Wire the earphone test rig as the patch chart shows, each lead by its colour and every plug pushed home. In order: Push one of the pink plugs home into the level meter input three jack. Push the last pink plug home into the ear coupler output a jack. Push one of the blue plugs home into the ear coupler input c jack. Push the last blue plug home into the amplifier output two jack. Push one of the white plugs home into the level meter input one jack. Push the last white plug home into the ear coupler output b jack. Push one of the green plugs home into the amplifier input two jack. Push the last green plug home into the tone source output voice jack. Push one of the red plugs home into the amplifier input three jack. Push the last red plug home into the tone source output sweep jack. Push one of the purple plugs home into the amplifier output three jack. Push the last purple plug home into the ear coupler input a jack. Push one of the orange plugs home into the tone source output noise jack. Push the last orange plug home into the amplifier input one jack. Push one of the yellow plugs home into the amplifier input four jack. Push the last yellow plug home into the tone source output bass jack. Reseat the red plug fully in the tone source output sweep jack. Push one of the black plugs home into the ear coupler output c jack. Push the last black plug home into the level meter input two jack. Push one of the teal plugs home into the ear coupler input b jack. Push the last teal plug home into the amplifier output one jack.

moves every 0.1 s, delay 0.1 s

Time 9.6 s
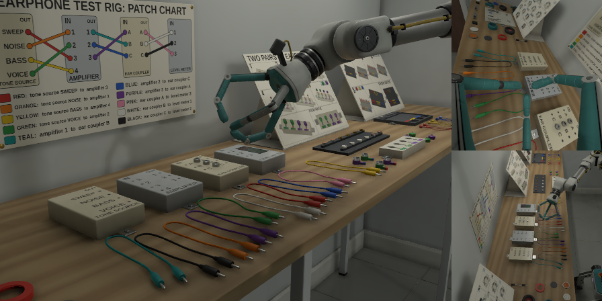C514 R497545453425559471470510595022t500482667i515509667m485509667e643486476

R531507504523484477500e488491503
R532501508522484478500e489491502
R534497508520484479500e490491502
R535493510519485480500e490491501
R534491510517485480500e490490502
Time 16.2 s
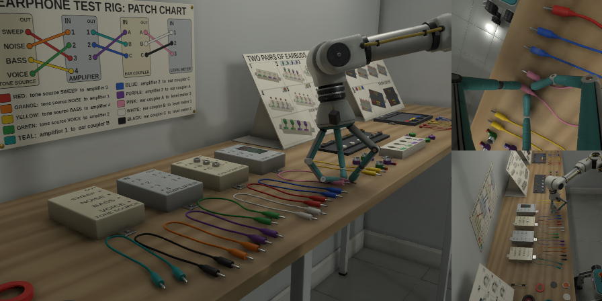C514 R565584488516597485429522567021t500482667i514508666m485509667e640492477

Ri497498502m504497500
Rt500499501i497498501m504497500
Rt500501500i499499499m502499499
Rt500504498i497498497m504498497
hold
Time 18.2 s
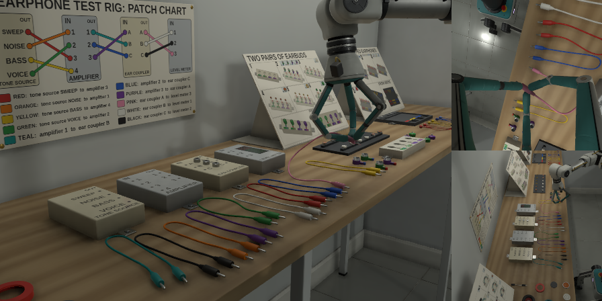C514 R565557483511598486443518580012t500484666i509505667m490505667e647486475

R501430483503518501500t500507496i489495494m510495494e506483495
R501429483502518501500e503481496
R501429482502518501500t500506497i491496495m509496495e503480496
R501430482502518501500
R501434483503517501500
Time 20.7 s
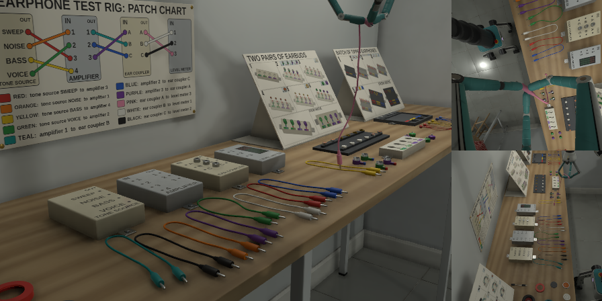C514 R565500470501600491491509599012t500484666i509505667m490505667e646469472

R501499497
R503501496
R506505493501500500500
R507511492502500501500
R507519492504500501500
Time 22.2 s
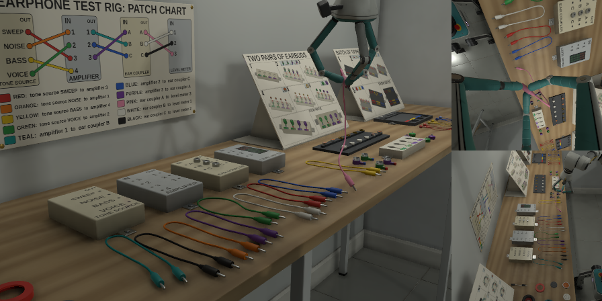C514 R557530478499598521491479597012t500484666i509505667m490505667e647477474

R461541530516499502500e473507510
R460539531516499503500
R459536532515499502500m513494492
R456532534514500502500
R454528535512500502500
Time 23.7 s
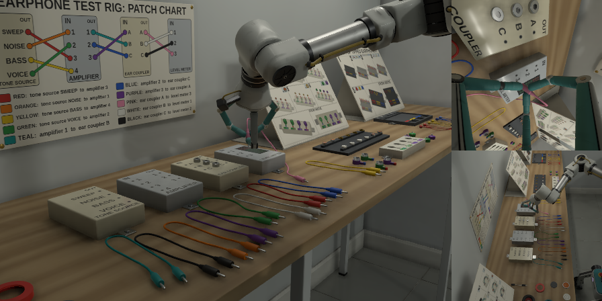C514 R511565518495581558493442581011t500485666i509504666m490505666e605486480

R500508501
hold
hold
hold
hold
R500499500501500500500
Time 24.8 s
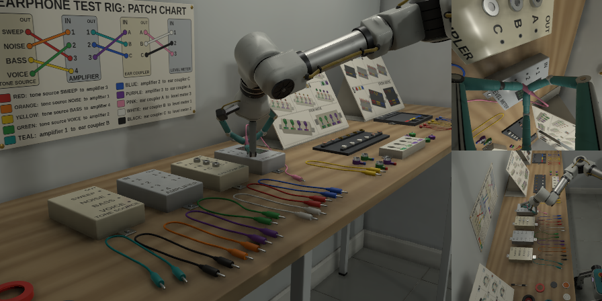C514 R511569521495580560493440580011t500485666i509504666m490505666e604489480

R500505496
R501504494
R501503491
R501502491
R501502491
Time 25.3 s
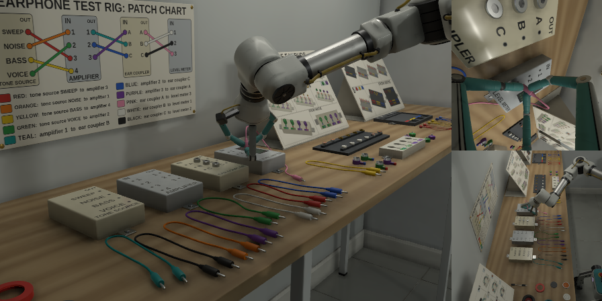C514 R511570519494580560493439579010t500487665i509505666m491505666e604490480

R501504491
R501507493t500504498i487495493
R501509496t500500501i485496493m514495493
R501510498
R500508498t500502499i488494494m512495494e499501500
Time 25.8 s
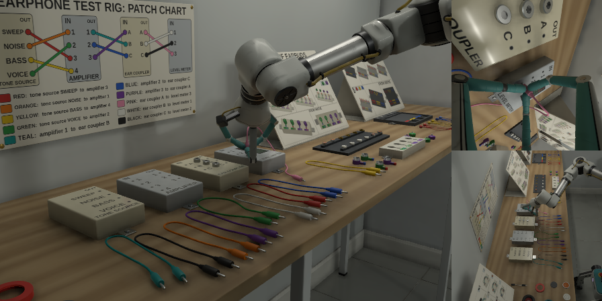C514 R511571518494580560493439579006t500491663i509504665m490504665e604491480

Rt500502498
hold
R501506499i488495494m512494495
Rt500501500
hold
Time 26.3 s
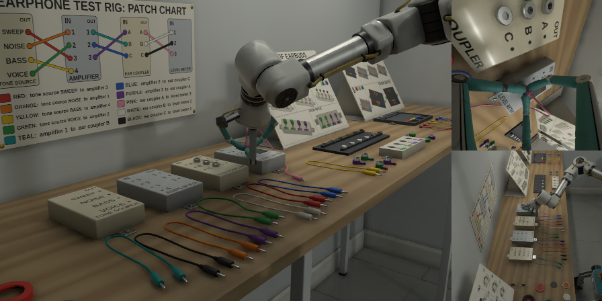C514 R511572518494580560493439579006t500492662i509503665m491504665e603490480

hold
R501504499
hold
R500503499
R499502499
R498502498
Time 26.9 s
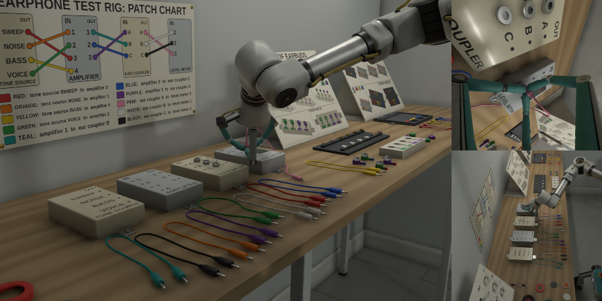C514 R511572518494580560493440579006t500492662i509503665m491504665e603490480

R497502498
hold
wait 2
R499503499
R500503499i488497494
R501504499
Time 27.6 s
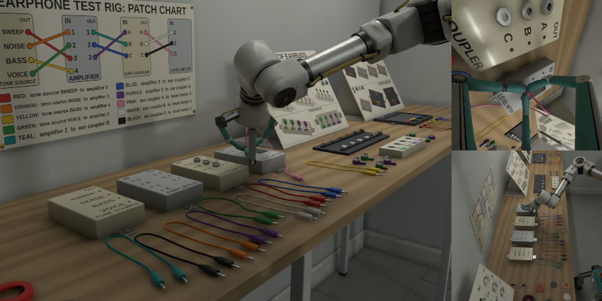C514 R510572518494580560493439579006t500491662i509503665m490503665e603490480

R502505499
R502506499
hold
hold
hold
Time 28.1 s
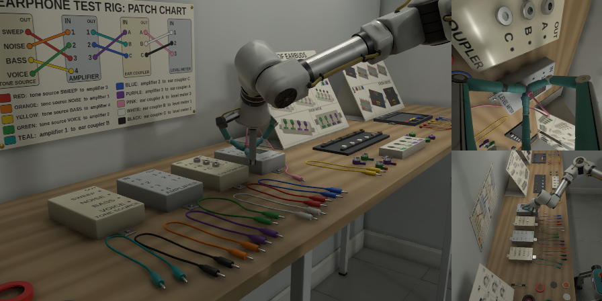C514 R511572518494580560493439579006t500492662i509503665m490504665e603491480

R501505499
R501504498
hold
R501506497
R501507497
R501508497m512494494
R501508498
R501508498
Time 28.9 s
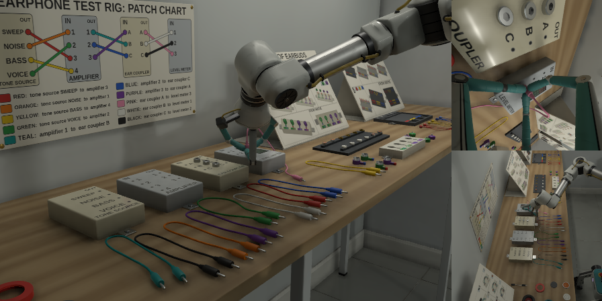C514 R511572517494579560494439579006t500492662i509504665m490504665e603491480

hold
Ri488495495
hold
Rt500500501m513495494
hold
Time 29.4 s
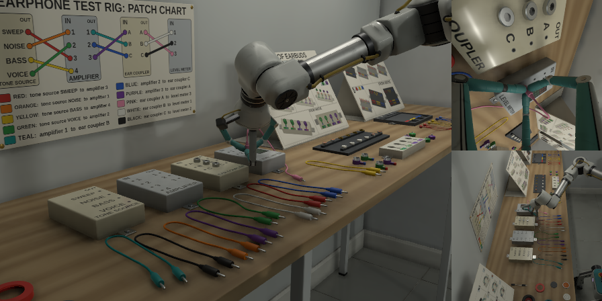C514 R511573517494580560494439579006t500492662i508504665m490504665e603491480

Ri489496496m512495495
Ri495498498m506498498
R501506499t500500499i499500500m500499500
R501504499t500499499i501500500m499500500
R501500499t500498500i501501500m499501500
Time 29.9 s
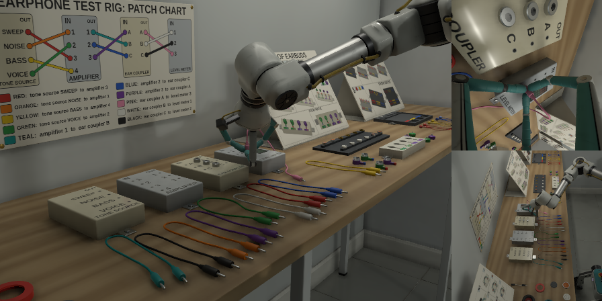C514 R511574517494580560493440580006t500492662i509504665m490504665e603491480

R501495498498500499500t500497500i501501500m499502500
R501492498495500499500m499501500
R500489498489500499500t500499500
R500486498483500499500t500501500
R500486498481500499500
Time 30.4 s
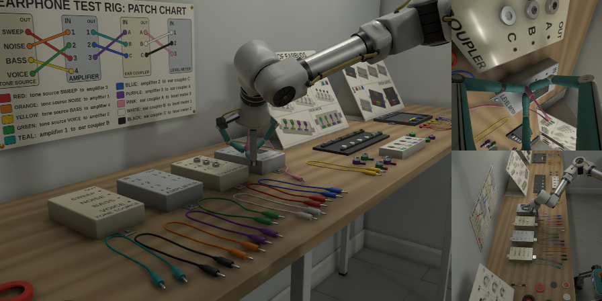C514 R511573517495583556493444582011t500489661i511505665m488505665e604490480

R501488498483500499500
R500492497488500499500
Re499494499
Rt500498503i502501501m499501501
R500498498t500496504i503502501m498502501
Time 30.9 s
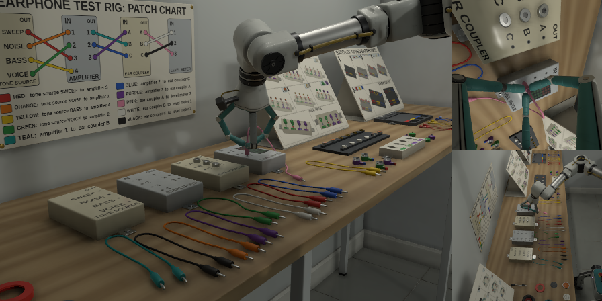C514 R511570515497592539492461592010t500490661i511505665m488505665e604487480

Rt500495504i503502502m498503502
Ri502502501
Rt500497502i501501501
hold
Rt500503501i497498500m503498500
Rt500504500i496498500m504498500
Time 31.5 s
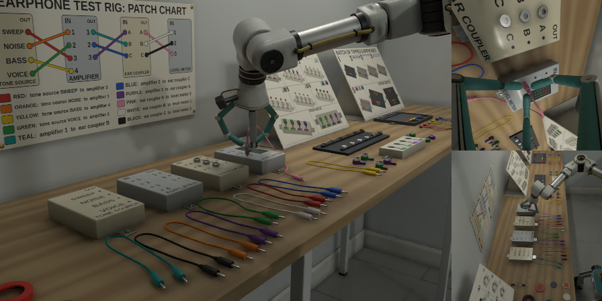C514 R511570515497592538492462592020t500484667i514508667m486508667e604486480

Rt500505500i496498500m504498500
Rt500505500i496498500m504498500
Rt500501499i499499499m502499499
Rt500503498i495497498m505497498
Rm504498497
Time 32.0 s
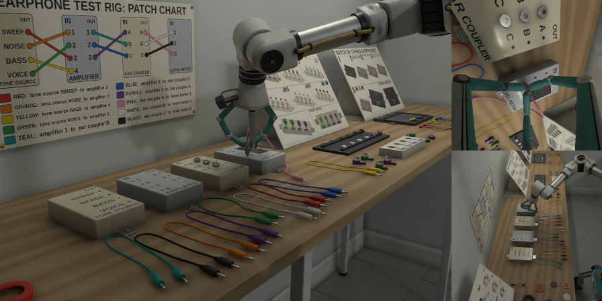C514 R511570515497592538492462592008t500491667i510505667m490505667e604486480

Rt500503499i495498498m505498498
Ri495498498m505498498
Rt500503499i494497497m506497497
Rt500503498i493497496m507497496
Rt500504498i492496496m508496496
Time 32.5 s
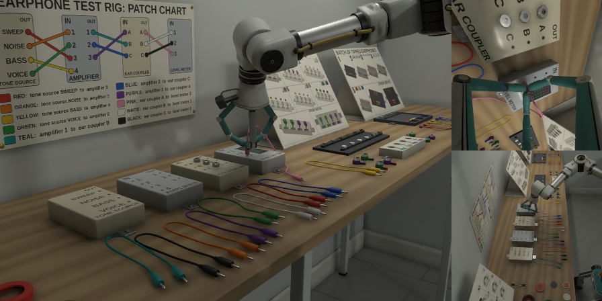C514 R511570515497592538492462592005t500492666i509504667m491505667e604486480

hold
Rt500504498i491496495m509495495
Ri490495494m510495494
R500501498t500505497i489495494m511495494
R500502498m512494493
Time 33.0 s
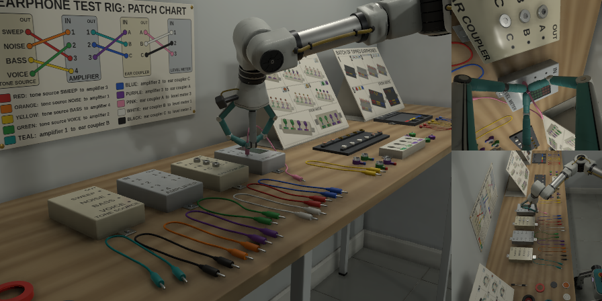C514 R511570515497592538492462592005t500493665i509504666m491505667e604486480

R500505498t500506497i488494493m513494493
R500508498t500506497i487494492m514494492
R501511498
R501514498t500505498i487493493m513493493
R501515498t500505498i486493493m514492493
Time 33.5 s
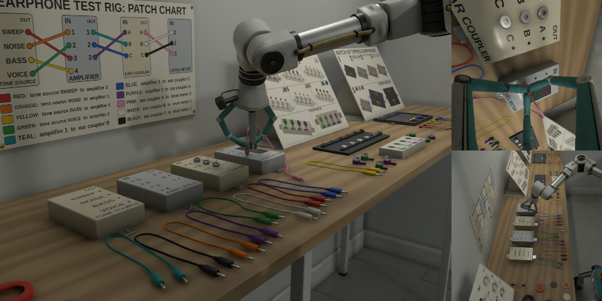C514 R511570515496592538492461592005t500495664i509506666m491506666e604487480

R501516499t500507496i485491492m515491492
hold
Rt500507496m515490492
Rt500508495i484490491m516489491
Ri483489491m517489491
Rt500509495
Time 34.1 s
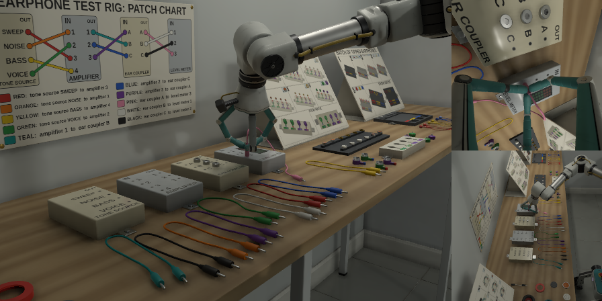C514 R511572515496592538492461592005t500495663i509506665m491507665e604488480

Ri482489490m518488490
R501510498t500506497i488492494m512492494
R501509498t500501499i497498499m504498499
R501507498t500499500i500500501m500500501
R501504498t500498500i501500501m499500501
R501500499t500497501i502500502m498500502
R501495499t500497501m498500501
R501486499500500500500t500491502i506503501m494503501
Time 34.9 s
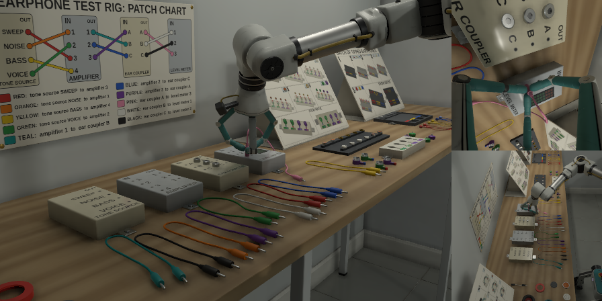C514 R511574515497593538492462592009t500494662i511507666m489508666e604488480

R501482498t500484503i512507501m488506501
R500481499497500500500t500480505i515508505m485508506
R500483501490500499500t500480518i515508519m485508520
R500484503484500498500t500482532i510505529m486508531
R500486504478500498500t500488525i508504522m488506523
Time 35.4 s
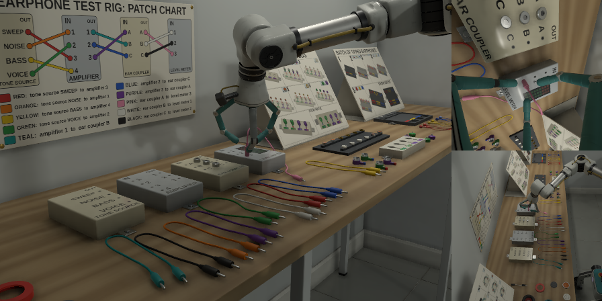C514 R511568515497594535492465593050t500470672i528516675m472517675e604486480

R499487503476500498500t500491512i514508513m487507511
R499488502477500499500t500486504i514508505m489506503
R499490501481500499500m493504501e479497497
R499493500487500499500t500492501
hold
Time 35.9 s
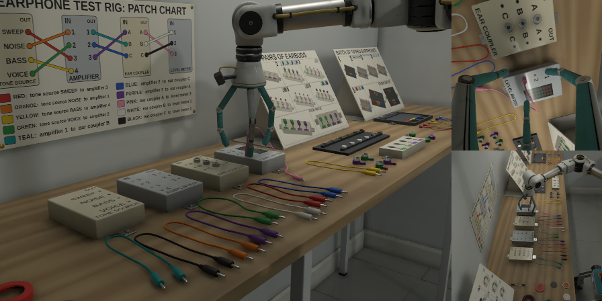C514 R511564515499600506491494599096t500446700i547527700m452528700e599484479

hold
hold
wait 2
R501497499
R501495499
R501493499
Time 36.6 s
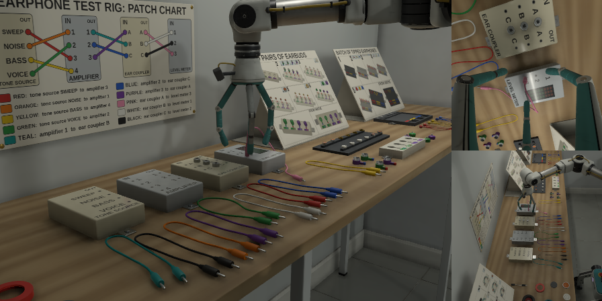C514 R511563515500600500491500600098t500444700i548528700m452528700e597483479

R500492498
R500491498
R500491498
R500491498
R500491498
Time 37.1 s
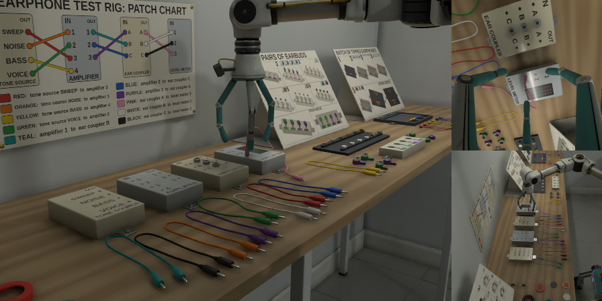C514 R511561515500600500491500600098t500444700i548528700m452528700e597483479

R500491499
R500491499
R501491499
R501491498
R501490498
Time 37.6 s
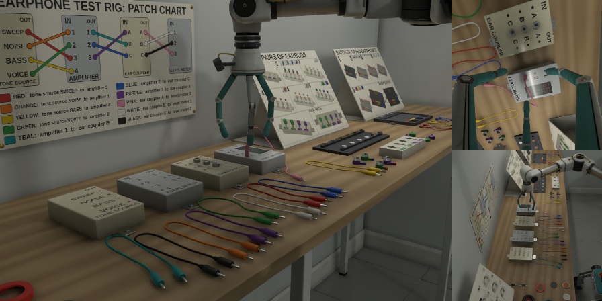C514 R511558515500600500491500600098t500444700i548528700m452528700e597482479

R500490498
R500491499
R500491499
R500491499
R501491498
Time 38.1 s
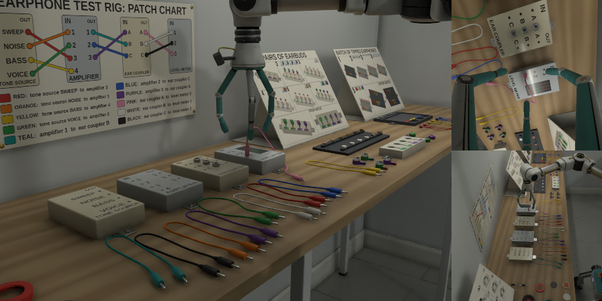C514 R511555515500600500491500600098t500444700i548528700m452528700e597480479

R501491498
R501491498
R500491499
R500491499
R500491498
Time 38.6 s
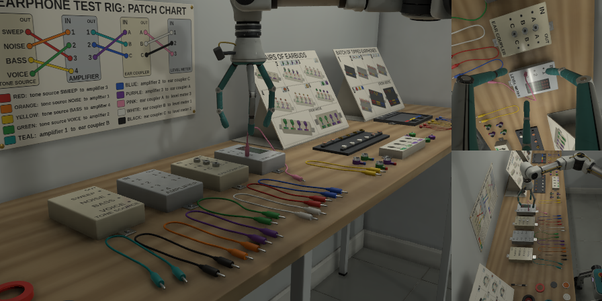C514 R512552515500600500491500600098t500444700i548528700m452528700e597479478

R500490498
R500490498
R500491499
R501493498
hold
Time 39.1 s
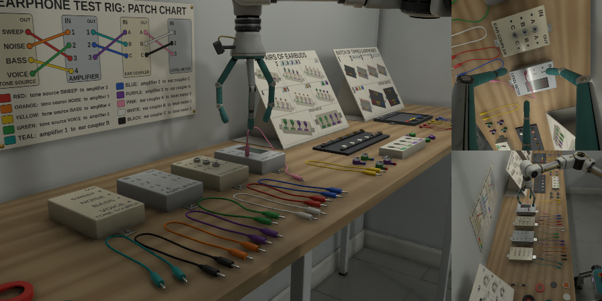C514 R511549515500600500491500600098t500444700i548528700m452528700e597478478

R501497498
hold
hold
R504502497499498500500t500504500i497498500m503498500
R509506495498496500500t500509500i492495500m508495500
R518512491496493499500t500512500i490494500m510494500e514506503
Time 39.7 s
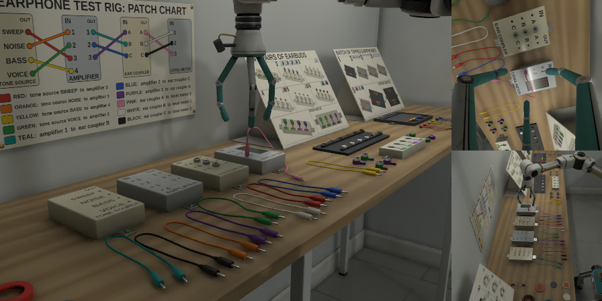C514 R512548515500600500490500600094t500446700i546527700m453527700e597478478

R526518487495490498500t500512493i490494493m510494493e520507504
R535524483493486498500t500512481i489494480m511494481
R541529481491483497500t500512470i490494470m511494470
R546533479490481497500t500511477i491495477m509495477
R547534478489481497500t500511488i492495488m508495488
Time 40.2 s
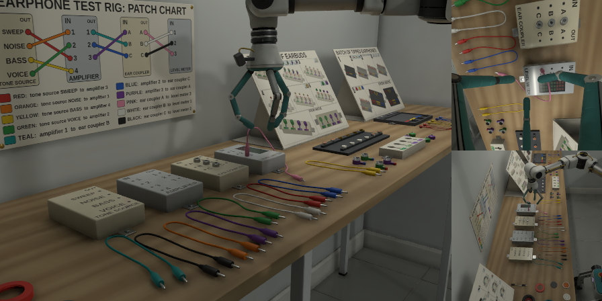C514 R524557509503600492474509596049t500468673i527515674m474515674e606481480

R544532479490482497500t500510497i491495497m508495497
R538527481491484498500t500505499i495497499m505497499
R529521485493488498500t500505500i495498500m505498500e517509500
R520514489495491498500t500503499i497498498m503498498e509506500
R512508493t500509496i490494495m510494495e503502500
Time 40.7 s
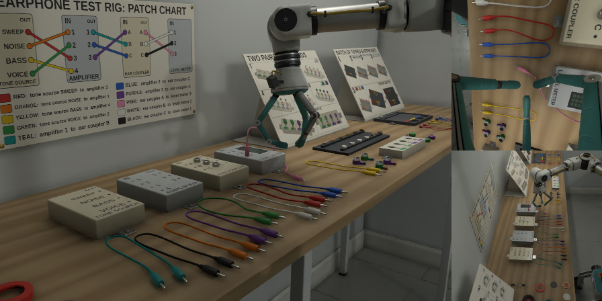C514 R539569502509598481454521587026t500481667i517510667m483510668e618487481

Rt500501499i498499499m502499499
Rt500506498i493496498m507496498
Rt500497503i504503503m496503503
hold
hold
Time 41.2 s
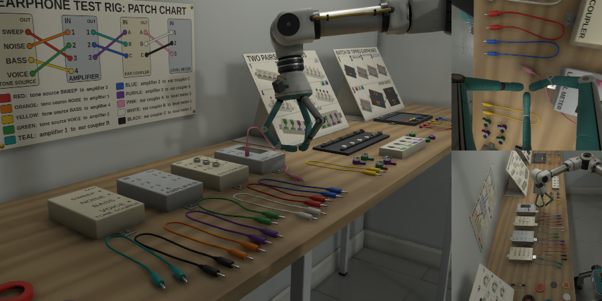C514 R542570500511597480452523585015t500485666i512507666m488507666e619487481

Ri502501501m498501501
Rt500499500
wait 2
R500501497
R499505494
R498511490
R497516486
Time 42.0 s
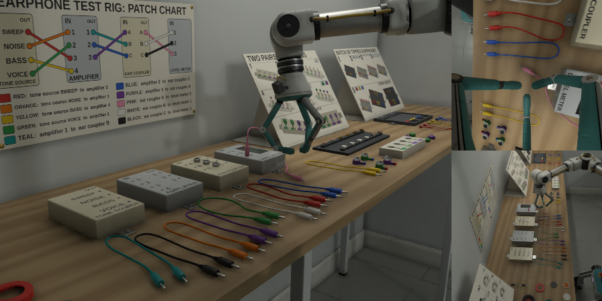C514 R541571500511597480452523585022t500482667i515509667m485509667e619488481

R497521483
R496524482501499500500
R497525484
R497522487
R498518492
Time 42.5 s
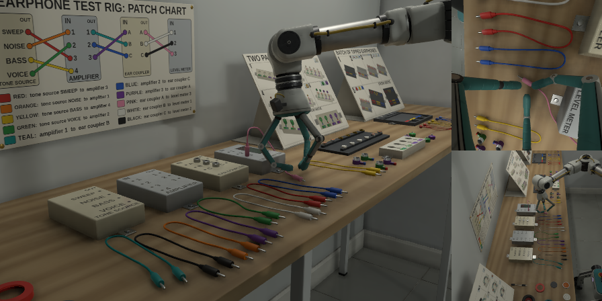C514 R540581494511597481451522584022t500482667i515509667m485509667e618491481

R499513495
R500509497
R500505498
R501504499
hold
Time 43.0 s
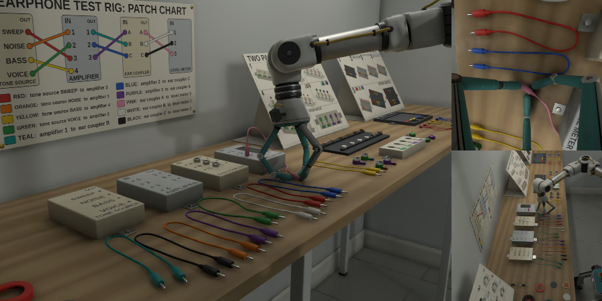C514 R540584493511598481451522584022t500482667i515509667m485509667e618493481

Rt500501501
Rt500501502
R501503499500500500500
Rt500502502i501500501
Rt500501501i500500501m501500501
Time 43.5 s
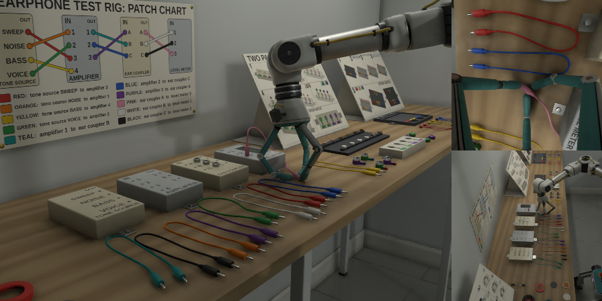C514 R540584493511598481451522584023t500481668i515509667m485509667e618493481

Rt500500501i496498500m504498500
Rt500499500m504497500
Ri496498500m504497500
Ri496498500m504498500
Rm504498500
Rt500501500i499500500m501500500
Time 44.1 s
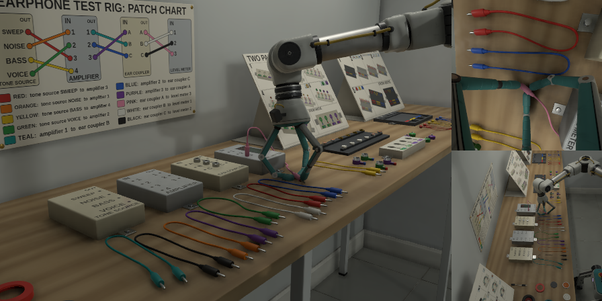C514 R539585493511598481451522584016t500480667i510506667m490505667e618493481

Rt500504498i497498498m504498498
Rt500506497i495497497m505498497
Ri494497497m506497497
Ri494497497m506497497
Rt500505499i493496497
Rt500506498i493496496m507496496
hold
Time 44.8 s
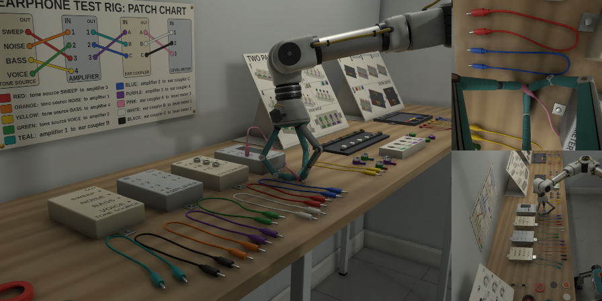C514 R540585493511598481451522584013t500482665i509505666m491505666e618493481

hold
R501499499t500507498i491495495m509495495
R500496499t500508497i490495494m510494494
R499491499i489494494m511494494
R497484500502499502500t500508497
R492474501504498504500i489494494e502490500
R485465502508496506500e506486499
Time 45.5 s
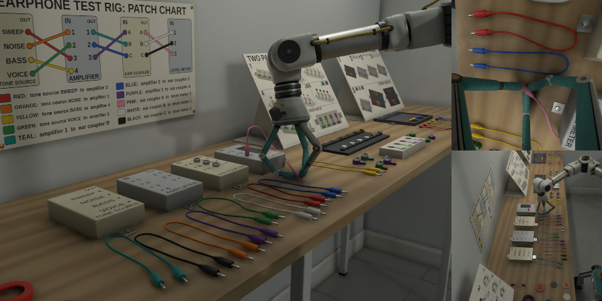C514 R539583493511598481451522584010t500484665i509504666m492503666e618493481

R477456504511495509500e504483499
R470452506514493512500
R465450508516492514500
R461452509518491515500
R457460509519491515500
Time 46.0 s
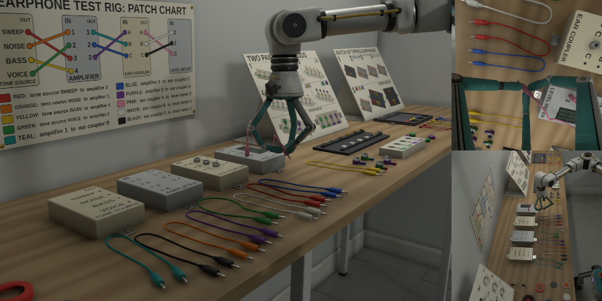C514 R528566497497600498442500582010t500484665i509504665m492503666e620486480

R453468510519491516500i489496494m511496494
R449480511519491516500e490501501
R446489513519490516500e488504501
R444496513519490516500e485507501
R443499513519490516500
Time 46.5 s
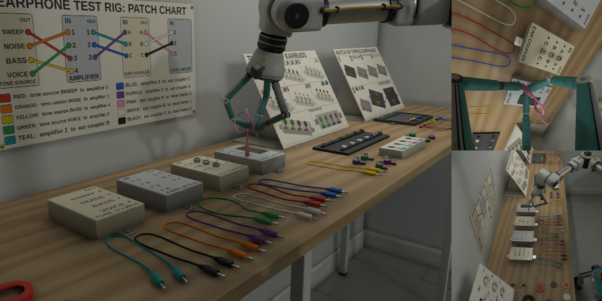C514 R510556503478596519437471572010t500484665i509505665m492504666e618485481

R448505512517492515500
R453511512515493513500t500509496i488493494m512494494
R463519511511494510500
R473524508508496507500
R484526505505498505500
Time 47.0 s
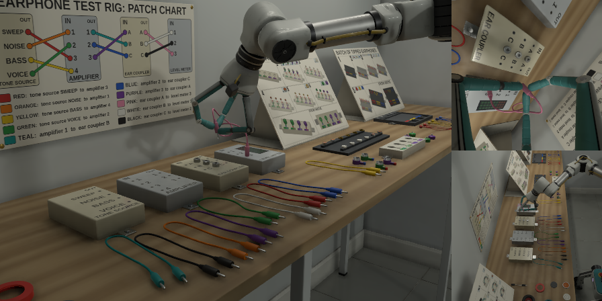C514 R488558509459584535437446556010t500484665i509504666m492503666e610490481

R491524503503499503500e495513500
R496519501
R498512500
hold
hold
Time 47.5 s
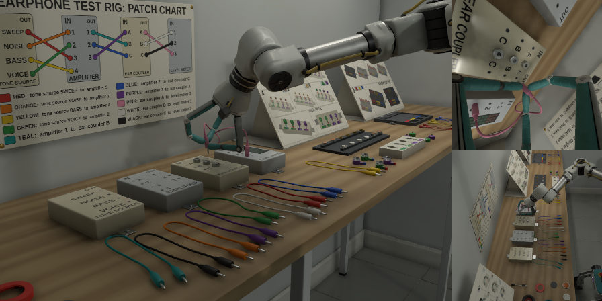C514 R484567511455581538438441552010t500484666i509504666m492503666e608495481

R501500499
hold
hold
hold
R500500499
R499502499
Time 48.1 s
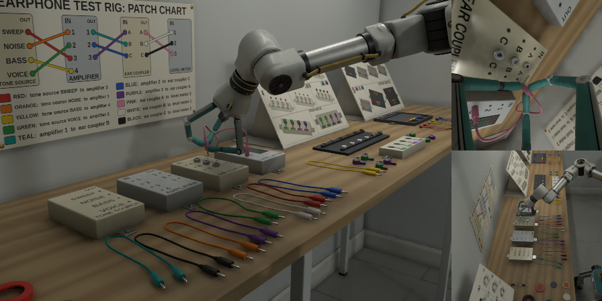C514 R484568512455581538438441552010t500484666i509504666m492503666e608495481

R499505500501500501500
R499507499
R500507499
R501506498
R502506497
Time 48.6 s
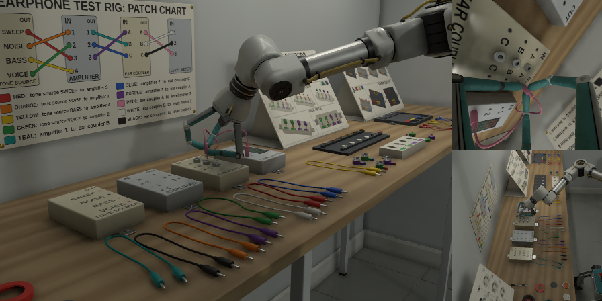C514 R483570512454580539439440551010t500485666i509504666m492503666e607497481

R503506496
R503508496
R502509497t500509495i487493493m513493493
R502509497
R501507498
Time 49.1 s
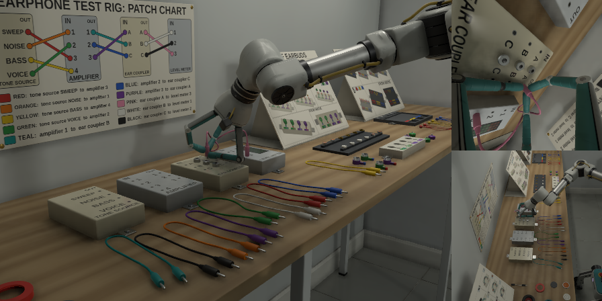C514 R484572511454580539439440551008t500487665i508505665m493504665e608498481

hold
hold
R500505498
hold
hold
R500499499
